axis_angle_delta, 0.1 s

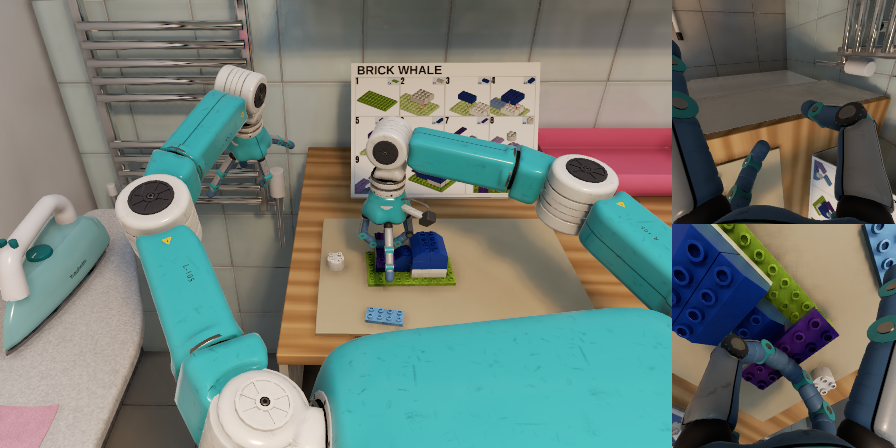R 505 48 60, 0 0 -100, 12 99 0, 0, tips 0 -5 109, 95 0 110, 0 4 109, -95 0 110. L 680 280 140, 36 0 -93, 77 56 30, 46, tips 0 30 123, 96 0 108, 0 -30 123, -96 0 109. Base. Camera -261 229 667, 81 -10 -58, -13 -99 -1

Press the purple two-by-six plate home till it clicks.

right position: 0.0 -0.1 -1.4; rotation: -0.51 0.86 0.06 0.5; thumb: 0.0 0.4 -0.2; index: -0.5 0.0 0.4; middle: 0.0 -0.8 -0.4; ring: 0.6 0.0 0.5
left position: 0.1 0.0 -0.1; rotation: -0.07 0.99 -0.12 0.1; gripper: 4.6; thumb: 0.0 0.0 0.0; index: -0.1 0.0 0.1; middle: 0.0 0.0 0.0; ring: 0.0 0.0 0.0
base: 0.0 0.0 0.0
